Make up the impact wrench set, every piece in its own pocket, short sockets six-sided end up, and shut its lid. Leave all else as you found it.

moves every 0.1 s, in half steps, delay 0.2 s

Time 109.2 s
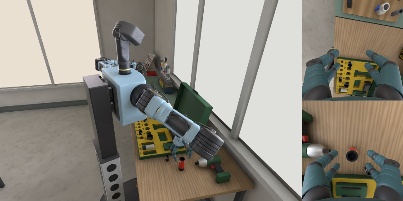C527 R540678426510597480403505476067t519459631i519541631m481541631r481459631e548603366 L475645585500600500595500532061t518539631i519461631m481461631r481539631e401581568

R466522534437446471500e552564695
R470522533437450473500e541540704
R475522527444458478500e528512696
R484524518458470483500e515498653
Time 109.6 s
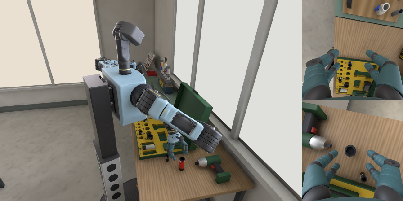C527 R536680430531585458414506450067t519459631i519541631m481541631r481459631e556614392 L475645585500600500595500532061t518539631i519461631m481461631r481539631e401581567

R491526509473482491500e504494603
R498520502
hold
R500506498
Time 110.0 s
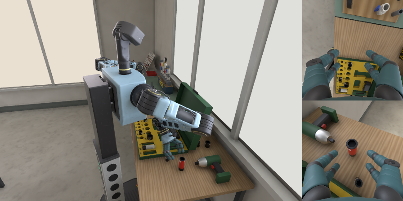C527 R534684433545571446423500436067t519459631i519541631m481541631r481459631e557614412 L475646585500600500595500532061t518539631i519461631m481461631r481539631e401581567

hold
hold
R498500498
R500502496t500506500i500494500m500494500r500506500
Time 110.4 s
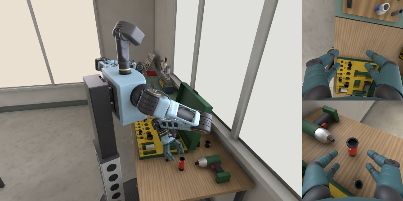C527 R534685433546570446424500435067t519459631i519541631m481541631r481459631e557614413 L475645585500600500595500532061t518539631i519461631m481461631r481539631e401581567

R505514489t500502500i500496500m500497500r500504500e504492504
R512528481t500511499i500483498m500483498r500517498e505488507
R519540474t500505500i500495500m500495500r500505500e506488501
R524546470502500500500t500505500i500495500m500495500r500505500
R521544472t500505499i500493499m500493499r500507499
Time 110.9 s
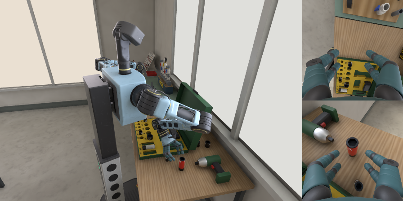C527 R535688431546570446424500435050t519466631i519532631m481532631r481468631e558613414 L475645585500600500595500532061t518539631i519461631m481461631r481539631e401581567

R517536476t500513497i500480495m500480495r500520495
R510522483t500503500i500495500m500495500r500505500
Rt500498501i500506501m500505501r500495501
Rt500494502i500511502
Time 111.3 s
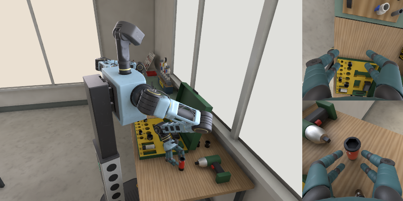C527 R538694428546571446424500435029t519475629i519521629m481520629r481480629e558613412 L475645585500600500595500532061t518539631i519461631m481461631r481539631e401581567

Rt500497501m500507501r500493501
Ri500503501
hold
Rt500506500i500494500m500494500r500505500
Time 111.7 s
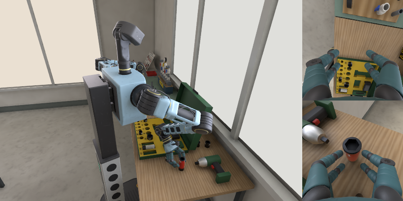C527 R538695427546571446424500435044t519470631i519530631m481529631r481471631e558613411 L475646585500600500595500532061t518539631i519461631m481461631r481539631e401581567

Rt500512500i500488500m500488500r500511500
Rt500512500i500488500m500488500r500511500
Rt500504499i500494499m500495499r500505499
Rt500510496i500484494m500487495r500514495
Rt500518491i500471486m500476487r500525488
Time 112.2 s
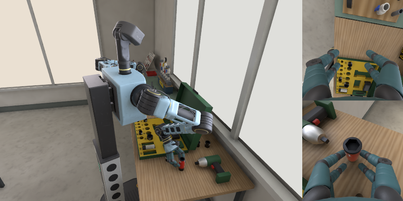C527 R539695427546571446424500435028t519478632i519523632m481519631r481480631e558613411 L475646585500600500595500532061t518539631i519461631m481461631r481539631e401581567

Rt500522490i500467483m500473485r500528485
Rt500524490i500465482m500479488r500521488
Rm500483491r500517491
R500500498
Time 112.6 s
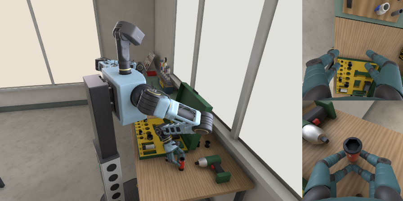C527 R538695427545571446424500435025t519480630i519521631m481505625r481495625e558613411 L475645585500600500595500532061t518539631i519461631m481461631r481539631e401581567

hold
hold
R498472498t500524490i500463480m500482489r500518489
R498444498t500525489m500481488r500519488
R496408500500500502500i500462479
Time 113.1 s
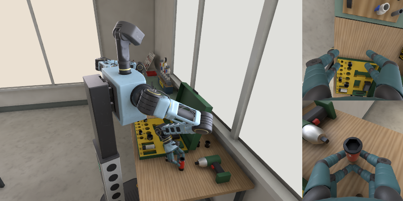C527 R539694427545571446424500435025t519480630i519521631m481505626r481495626e558613411 L475646585500600500595500532061t518539631i519461631m481461631r481539631e401581567

R492388501501498506500
R479396508501494522500
R466420516503486541500
R447450524505478561500
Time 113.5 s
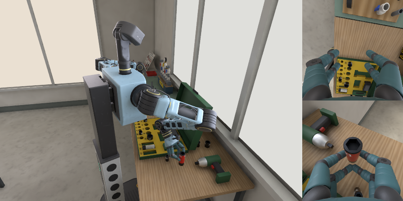C527 R537680428543573447424498435025t518480630i519521631m481505626r481495626e561606407 L475645585500600500595500532061t518539631i519461631m481461631r481539631e401581567

R434474531509470578500
R425490536514464588500
R421498537520460593500
R419500539526458594500
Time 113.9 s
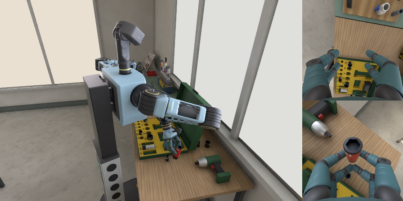C527 R528674432521587455438476425025t518480630i519521631m481505626r481495626e562600402 L475646585500600500595500532061t518539631i519461631m481461631r481539631e401581567

R419502541532458592500
R419502541536458589500
R421504541542458587500
R421504539547460584500
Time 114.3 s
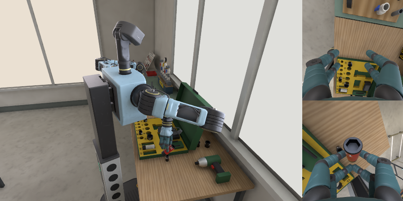C527 R515675438486593468472465411025t519480630i519521631m481505626r481495626e561600394 L475645585500600500595500532061t518539631i519461631m481461631r481539631e401581567

R421506539553462583500e482522462
R421510539555464579500
R425514538558468573500
R440526531550476560500
